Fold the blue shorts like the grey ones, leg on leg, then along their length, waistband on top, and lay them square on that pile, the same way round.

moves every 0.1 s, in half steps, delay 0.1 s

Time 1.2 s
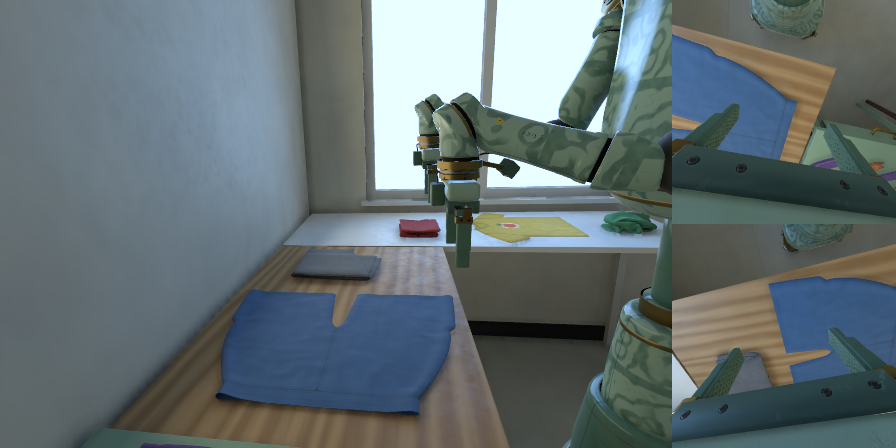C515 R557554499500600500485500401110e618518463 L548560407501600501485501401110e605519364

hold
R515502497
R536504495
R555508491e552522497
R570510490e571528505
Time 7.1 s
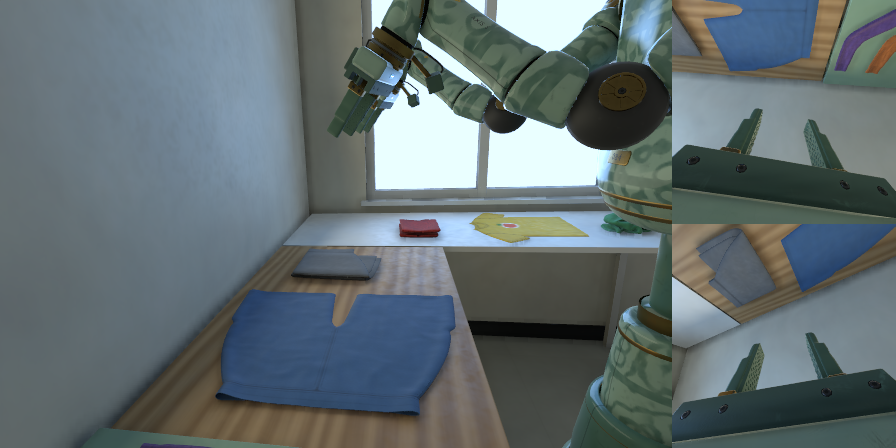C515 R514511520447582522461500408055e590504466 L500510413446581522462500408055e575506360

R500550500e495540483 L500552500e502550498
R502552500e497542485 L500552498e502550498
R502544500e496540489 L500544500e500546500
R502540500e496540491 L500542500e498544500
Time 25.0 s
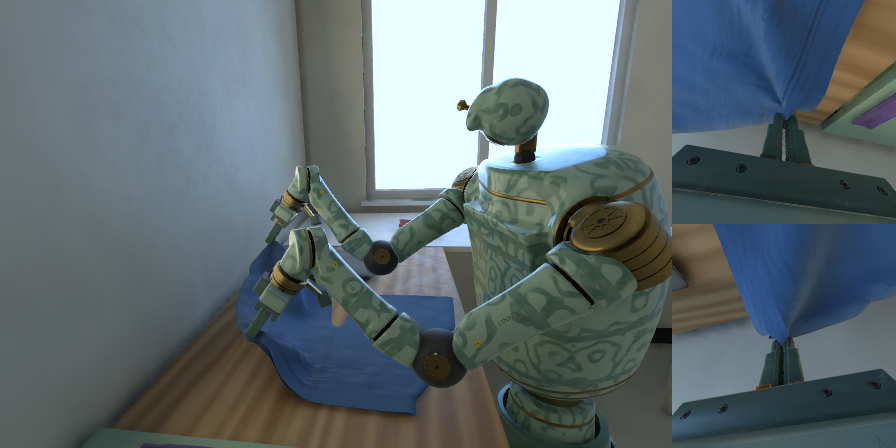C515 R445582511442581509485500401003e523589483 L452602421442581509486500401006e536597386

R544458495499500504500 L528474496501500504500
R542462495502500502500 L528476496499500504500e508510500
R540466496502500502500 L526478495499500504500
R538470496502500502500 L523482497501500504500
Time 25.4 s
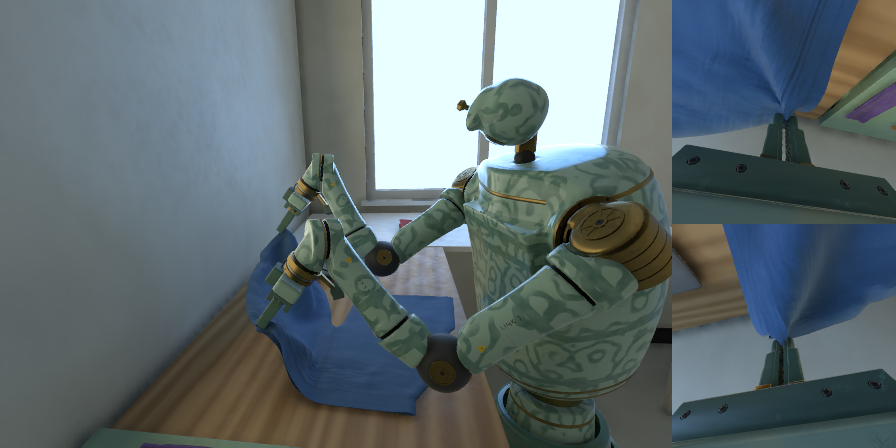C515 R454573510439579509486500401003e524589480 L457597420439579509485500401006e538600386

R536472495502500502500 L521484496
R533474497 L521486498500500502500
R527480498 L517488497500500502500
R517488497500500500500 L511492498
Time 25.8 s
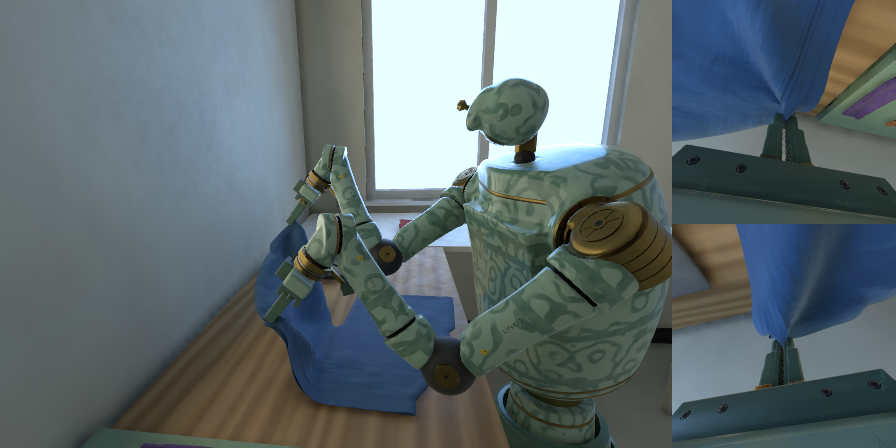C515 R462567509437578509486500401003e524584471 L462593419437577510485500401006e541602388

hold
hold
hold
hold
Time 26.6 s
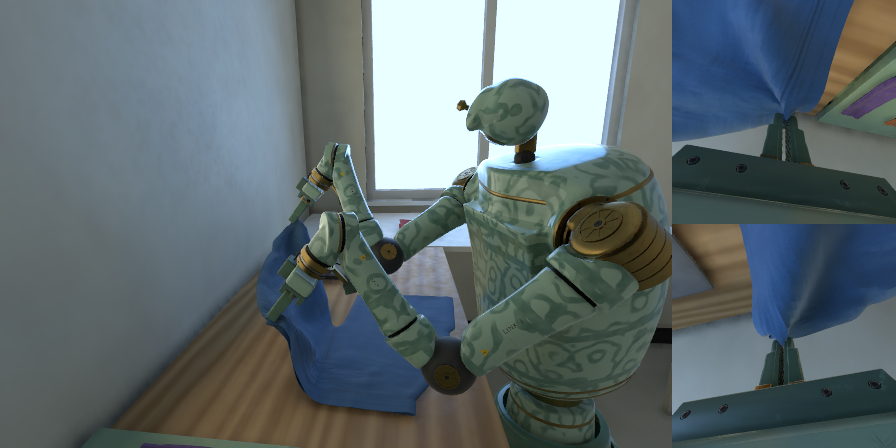C515 R463567508437578509486500401003e524583470 L462593419437577510485500401006e541603388

hold
hold
hold
hold
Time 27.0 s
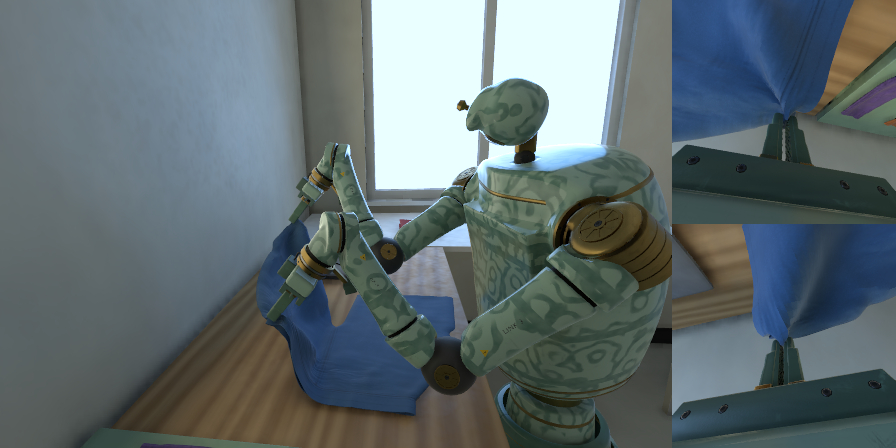C515 R463567508437578509486500401003e524583470 L462593419437577510485500401006e541603388

hold
hold
hold
hold
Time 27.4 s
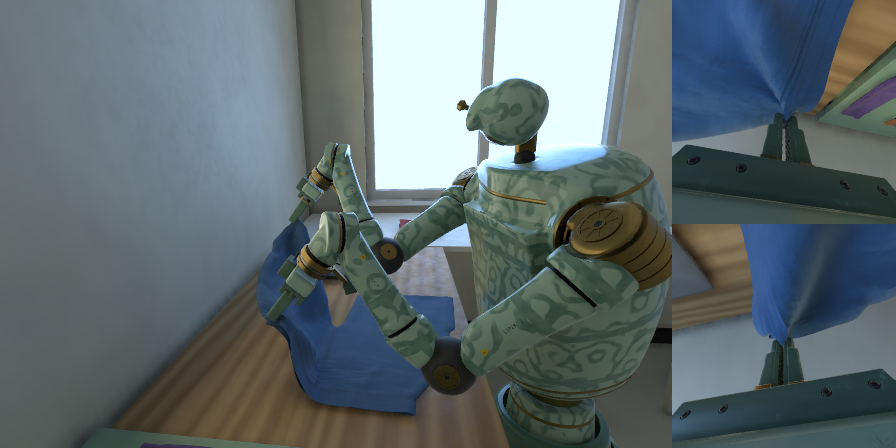C515 R463567508437578509486500401003e524583470 L462593419437577510485500401006e541603388

R502500500e506506509 L502500500e504496493
Re509508516 Le506490489
Re512508519 Le509486488
Re514506519 Le511484488
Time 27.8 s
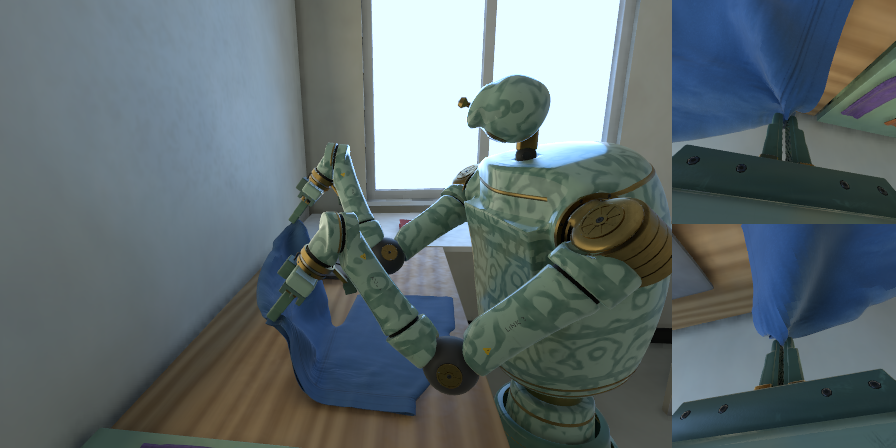C515 R463567508437577509486500401003e525584472 L462593419437577510485500401006e541602387

Re517506524 L500500500e513482486
Re521506527 Le514478484
Re525502528 L502500500e516476483
Re527498526 Le518472483
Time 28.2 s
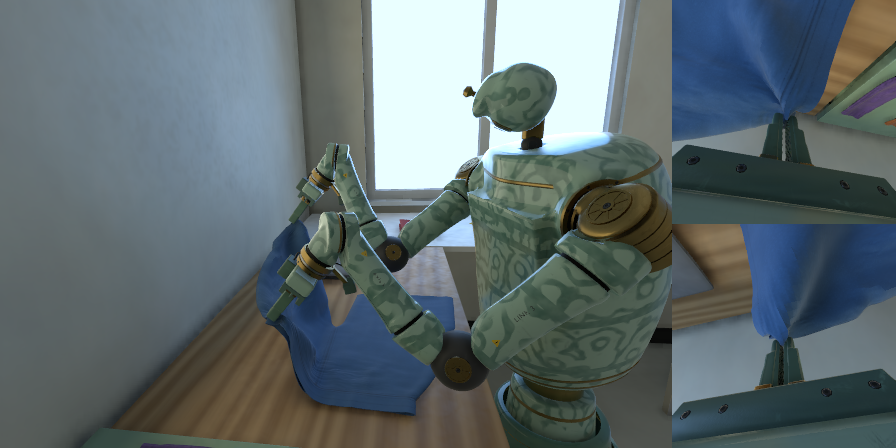C515 R463567508438578509486500401003e529585477 L462593419437577510485500401006e544597384

R502500500e530494521 Le520470484
Re534490515 Le520466484
Re535486509 Le520464484
Re534482503 Le519464486
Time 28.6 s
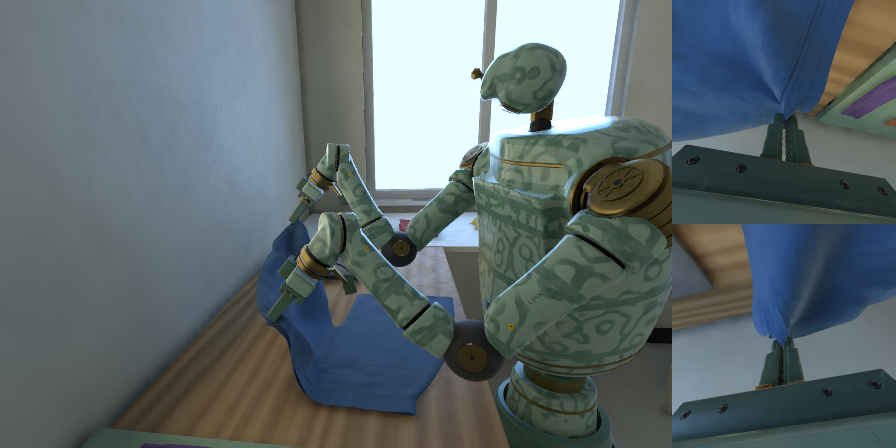C515 R463567508438578509486500401003e537582482 L462593419437577510485500401006e549589380

Re533478497 Le519464488
Re532476494 Le519462490
Re532474494 Le516460491
Re532474494 Le516462491
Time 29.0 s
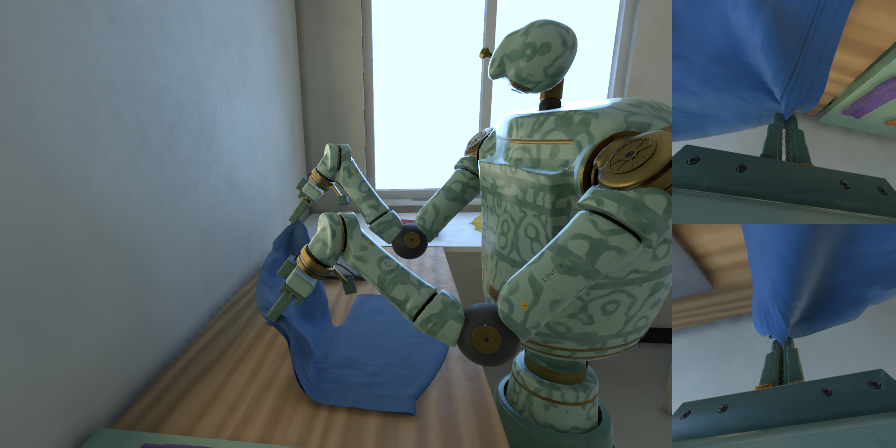C515 R463567508438578509486500401003e541578481 L462594419437577510485500401006e552582378

R504498501e530474494 Le516462493
Re528472494 Le515462495
Re526470493 Le513460495
Re528470494 Le513460497
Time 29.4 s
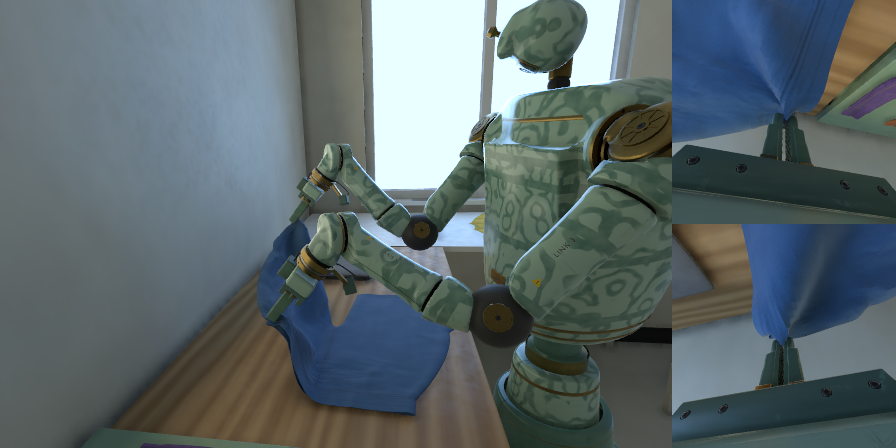C515 R463567509438578509486500401003e549570480 L462594419437577510485501401006e556572376

R502498500502502502500e528470496 Le513458499
Re526470495 L502498500e511458498
R502498498500500500500e523468497 Le510458500
Re517470497 L500496498e508464500
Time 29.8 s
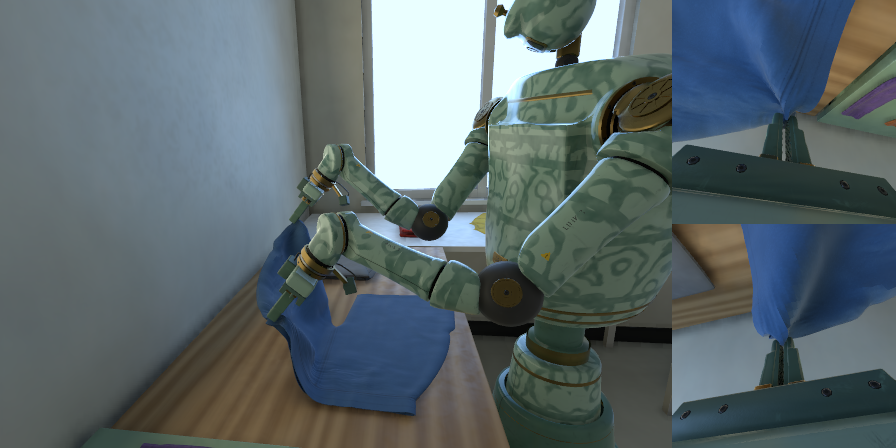C515 R463567509437577509485500401003e553566479 L462594419437577510485500401006e557565376

Re515476499 Le506470501
Re511482498 Le506476501
Re508484500 Le504480501
R502496500
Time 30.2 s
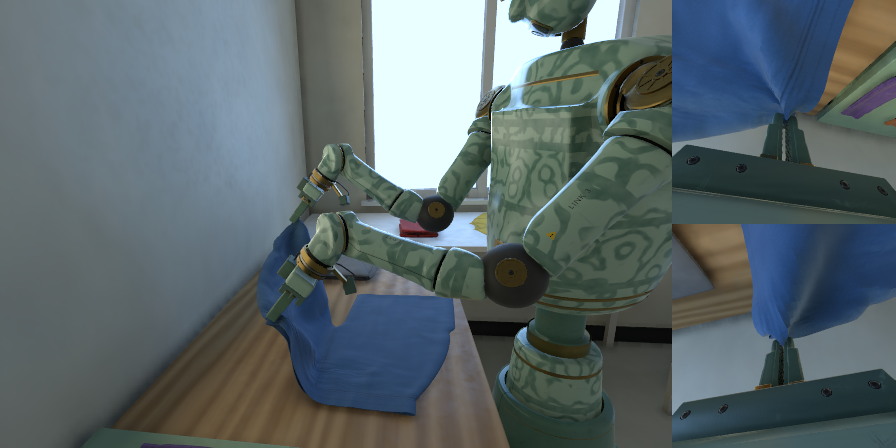C515 R463567508437577509486500401003e556560479 L462593419437577510485501401006e559558376

Re504490499 L502496500e502488500
Le502490500
hold
hold
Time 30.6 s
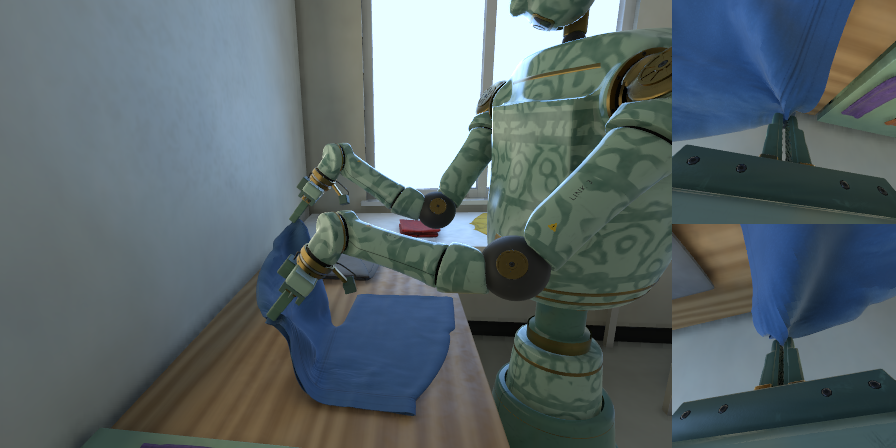C515 R463567508437577509486500401003e558558479 L462593419437577510485501401006e559555376

L500498500
hold
hold
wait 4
R515490499500500502500e510512510 L502496500500500502500
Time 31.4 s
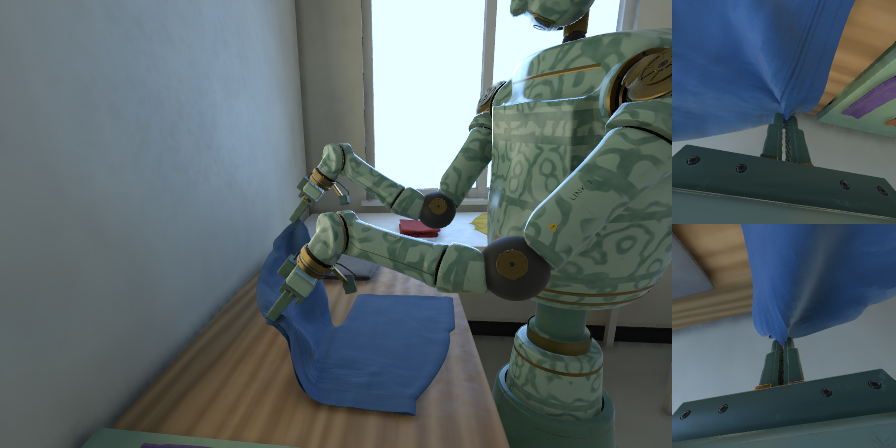C515 R463567508437577509486500401003e558558478 L462593419437577510485501401006e559555376

R527482498501500504500e522522521 L502494500499500504500
R538478496501500504500e527526526 L502494500499500504500
R542476493499500504500e530526525 L502494500501500504500
R539478492499500504500e525522518 L502496500501500504500
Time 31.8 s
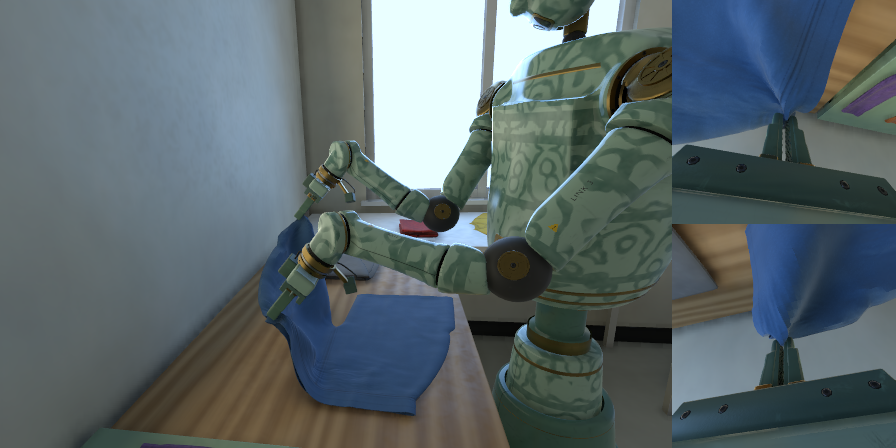C515 R469564508435576510485500401003e563563483 L463592419435576510485500401006e560556376

R530480492499500504500e521516519 L502494500
R517488497e511510515 L500494500500500502500
L500496500
R502498500
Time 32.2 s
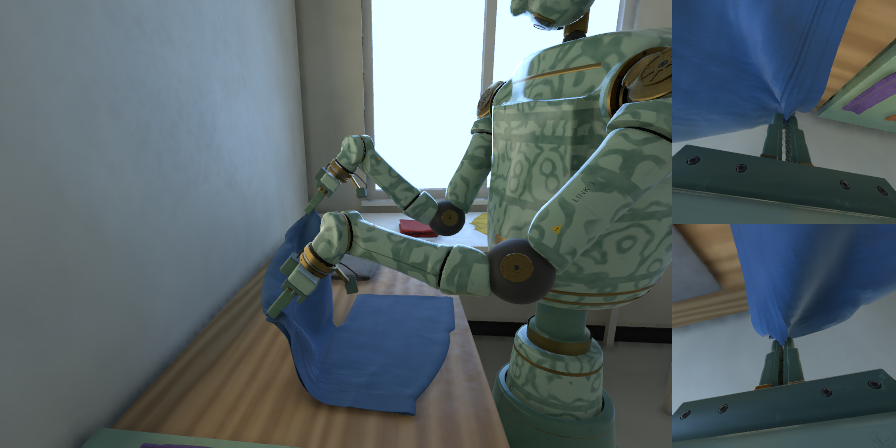C515 R474561506434574510485500401003e566565486 L463592419434574510485500401006e560556376

hold
hold
B498500500
B490502500
